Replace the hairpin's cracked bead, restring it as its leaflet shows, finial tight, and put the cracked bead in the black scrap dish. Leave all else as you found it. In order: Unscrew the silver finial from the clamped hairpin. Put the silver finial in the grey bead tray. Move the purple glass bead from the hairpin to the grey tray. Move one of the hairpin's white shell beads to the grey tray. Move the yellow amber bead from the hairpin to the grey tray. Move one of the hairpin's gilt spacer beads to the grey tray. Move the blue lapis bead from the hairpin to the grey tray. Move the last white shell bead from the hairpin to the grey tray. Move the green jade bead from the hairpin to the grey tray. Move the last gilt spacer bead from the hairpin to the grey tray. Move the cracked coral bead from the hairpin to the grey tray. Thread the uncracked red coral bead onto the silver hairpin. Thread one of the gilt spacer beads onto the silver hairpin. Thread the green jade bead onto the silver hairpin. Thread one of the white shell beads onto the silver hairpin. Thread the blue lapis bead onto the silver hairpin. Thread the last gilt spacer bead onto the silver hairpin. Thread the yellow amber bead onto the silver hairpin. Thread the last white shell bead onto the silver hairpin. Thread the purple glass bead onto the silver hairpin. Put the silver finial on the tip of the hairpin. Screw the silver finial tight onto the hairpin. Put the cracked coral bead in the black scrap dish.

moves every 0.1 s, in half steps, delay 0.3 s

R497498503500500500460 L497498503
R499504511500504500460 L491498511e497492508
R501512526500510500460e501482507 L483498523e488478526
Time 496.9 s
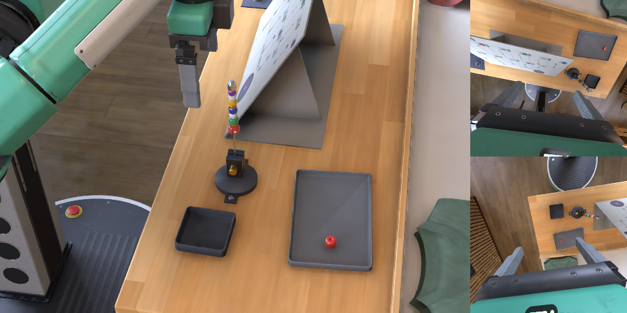C544 R485663458499600500515500599110e418648408 L511674546500600500485500401110e508651634

R505522546500520500460e506476513 L467498541e476460552
R508530564499530498472e520478514 L450498561e460444573
R510538576499534498500e533482517 L440498572e460452579
R511544577500536500500e535482520 L443498572e469480571
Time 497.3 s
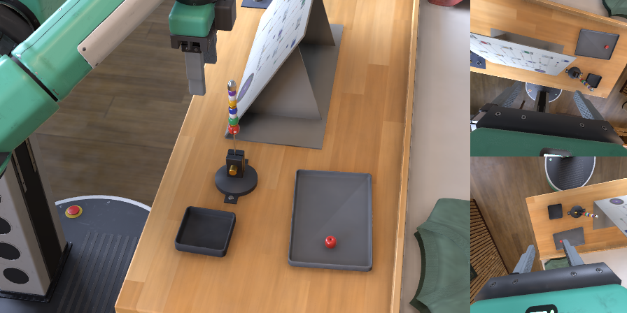C544 R485666463499600500523500597037e418646410 L508674551500600501485500401110e505646640

R512544576502536499500e538480523 L454500557e480500554
R514544578502536499500e543480526 L467498539
R512544576502536499500e546478529 L481498521
R511544577502536499500e547478533
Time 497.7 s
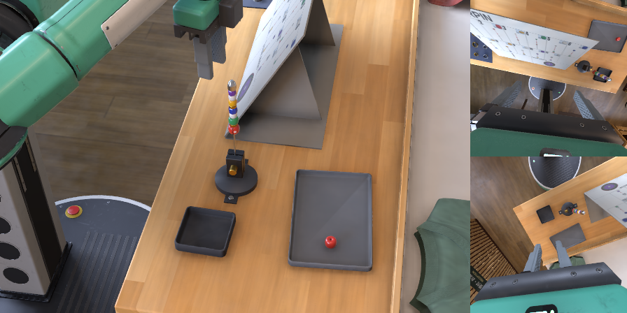C544 R488675479499600499548501588030e425641414 L496674565500600500485500401110e498639655

R511542577502536499500
R510542576502536499500
R508540564502532499500
R508536549502526499500 L496498501
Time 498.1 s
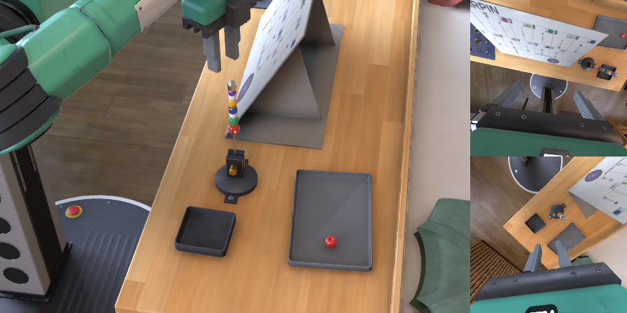C544 R491685495500600499570501572030e435636421 L494674567500600500485500401110e497640657

R503534531502516499500
R500532516
R500522506
R498508501500500500500
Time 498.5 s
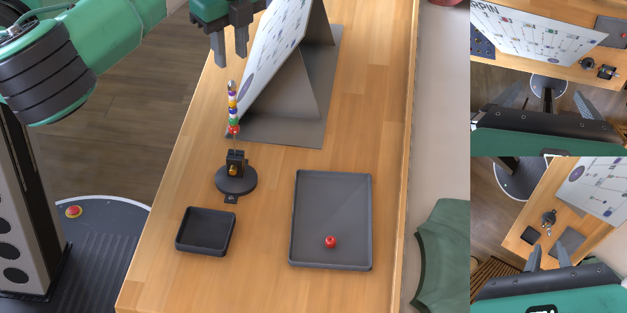C544 R493693506500600500582500557030e443634427 L494674567500600500485500401110e497639657

hold
hold
hold
hold
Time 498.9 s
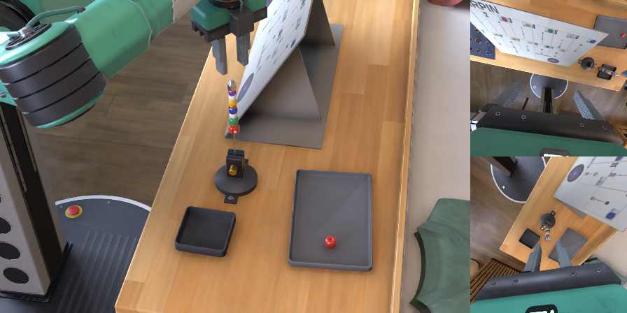C544 R493696506500600500582500557030e444635427 L494674567500600500485500401110e497639657

hold
R497496503 L497498503
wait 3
R497500500500542500500
R497498500500584500500
R498498501502602499500e489472512
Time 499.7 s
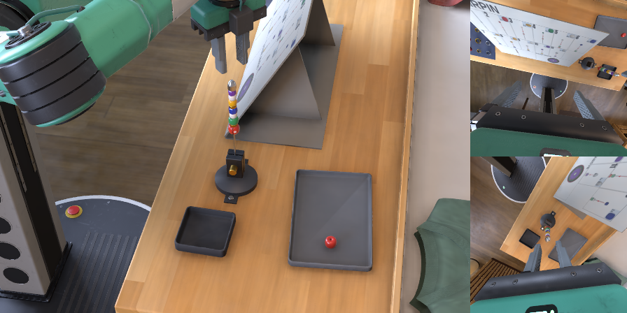C544 R492696507500600500582500557030e444635427 L494674567500600500485500401110e497639657

R497498503502602499500
R497498503500602500500e487468516
R498498501500602500500
R498496501502604499500e486466517
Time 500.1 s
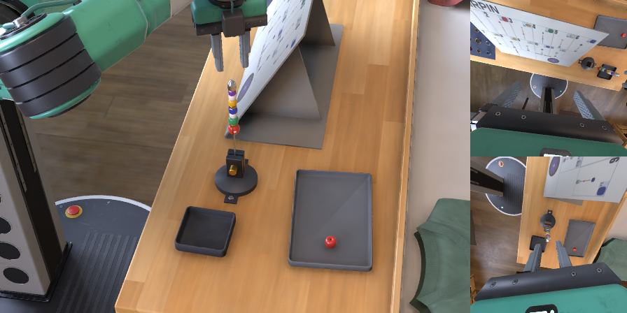C544 R493696506500600500600500501030e441630429 L494674567500600500485500401110e497639658

R498498501502604499500
R496498501503602500500e485464523
R497498500501602502500
R498496501500602500500e495484512
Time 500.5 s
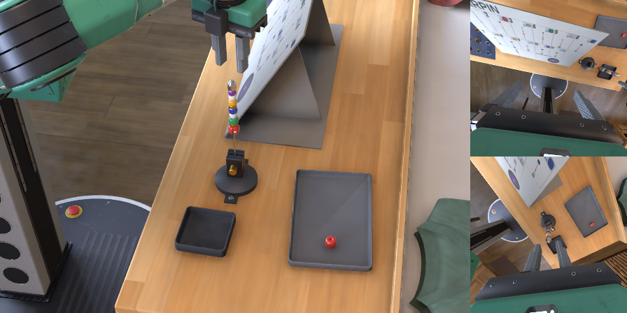C544 R493696506500600500573500431030e438623433 L494674567500600500485500401110e497639658

R498498501500602500500e500496506
R498500501502602499500e503502500 L497498500
R498498501500604500500e504504499
R497498500500604500500e504500502
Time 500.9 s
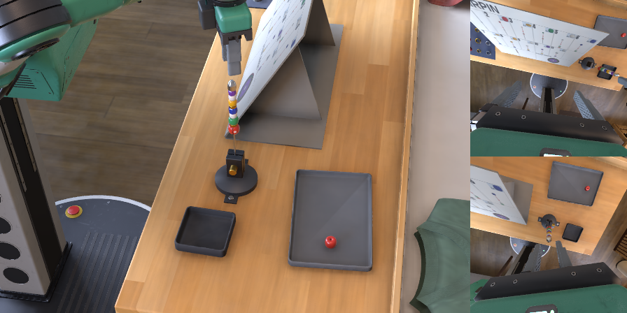C544 R492696507500600500505500400030e436619436 L494674568500600500485500401110e497639658

R497498500500602500500e504504499
R497498503502602499500e504500502
R498500501502598499500e506504500
R497506500500570500500
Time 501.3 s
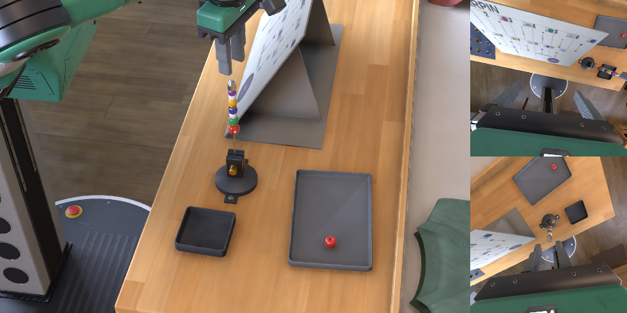C544 R493696506500600500434500424030e436619435 L494674567500600500485500401110e497639657

R497512500501542502500
R496518501500532500500
R494522500500532500500
R496522501500534500500
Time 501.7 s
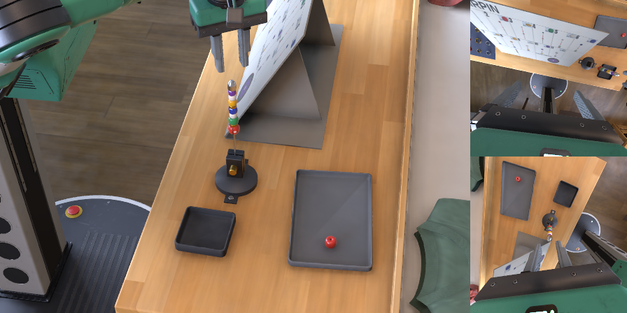C544 R492697506500600500403500475030e436618436 L494674567500600500485500401110e497639657

R497520500500534500500
R498522501500534500500
R498522501500534500500
R497518500500528500500
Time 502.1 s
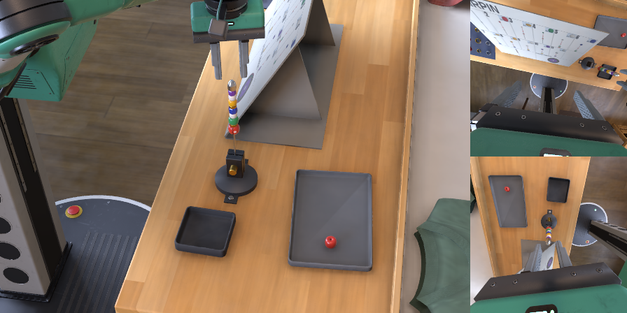C544 R492702506500600500400500500030e436617438 L494674567500600500485500401110e497639657

R497512500502522499500
hold
R498500501500504500500
hold
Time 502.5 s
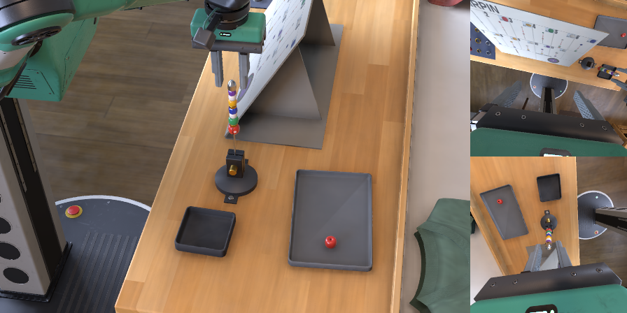C544 R492707506500600500403500522030e437616439 L494674567500600500485500401110e497639657

hold
R498500501
R499502498500500500470
hold
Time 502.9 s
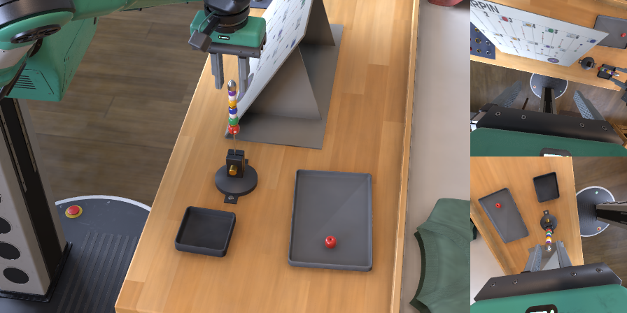C544 R492707506500600500403500526030e437616440 L494674567500600500485500401110e497639657

hold
R498500501
hold
hold
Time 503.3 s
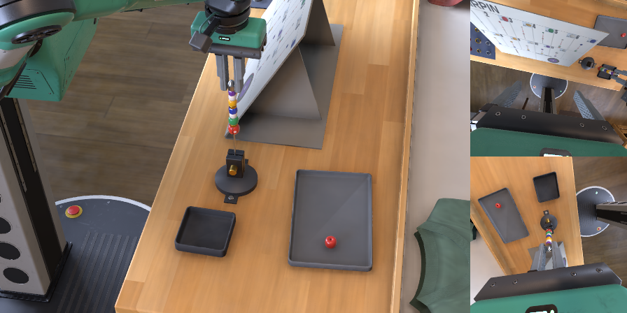C544 R492708506500600500403500526013e437616439 L494674567500600500485500401110e497639657

R498500501499454498500
R498500501499410498500
R497500500500392500500
R497500500500390500500e516540473
R497500500499390498500
R498500501499390498500
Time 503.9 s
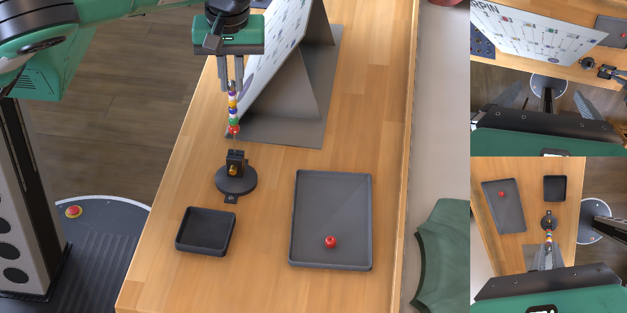C544 R492708506500600500401500485013e440622435 L494674567500600500485500401110e497639657

R498500501500390500500e517536483
R498500501500390500500
R497500500499392498500
R497500500499390498500e514534485
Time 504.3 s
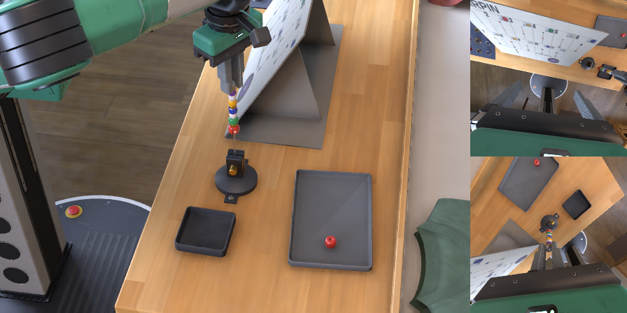C544 R492707506500600500444500417013e443629430 L494674567500600500485500401110e497639658

R497500500498390501500
R497500500498392501500
R497500500499392498500e512528492
R497500500499392498500
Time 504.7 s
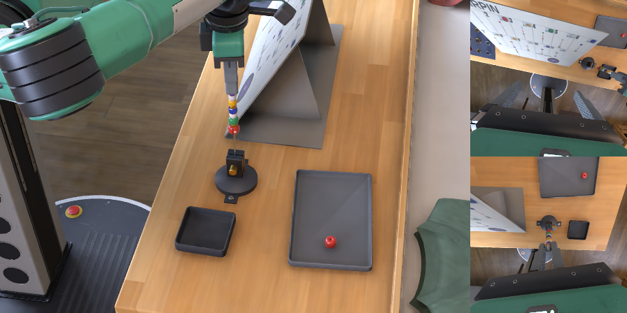C544 R492707506500600500522500403013e445636427 L494674567500600500485500401110e497639658

R497500500499390498500
R497500500498390501500e512526495
R497500500498392501500
R497500500499392498500
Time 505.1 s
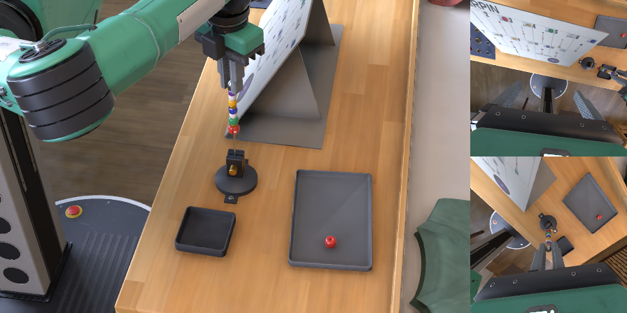C544 R492707506500600500586500449013e447643425 L494674567500600500485500401110e497639658

R497500500499390498500e510522497
R497500500498390501500
R497500500498390501500
R497500500499392498500e509522498
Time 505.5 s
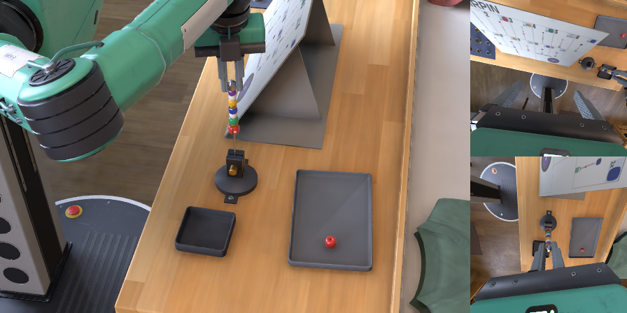C544 R492707506500600500596500527013e449648423 L494674567500600500485500401110e497639657

R497500500499392498500
R497500500497390500500
R497502500498390501500e510522499
R497502500498392501500
